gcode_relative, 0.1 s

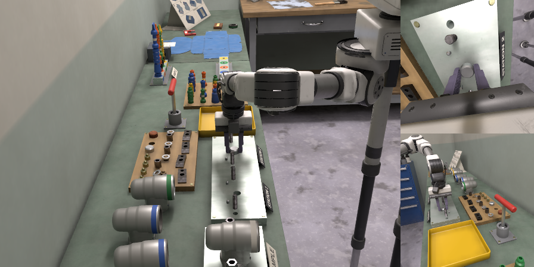R 575 -90 41, -1 -1 -100, -100 0 1, 29. Base. Camera 600 1145 746, 6 -88 -46, -100 -4 -5

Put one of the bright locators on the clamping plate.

G91 G1 X0.0 Y0.0 Z0.0 A0.0 B0.0 C0.0 S43.3
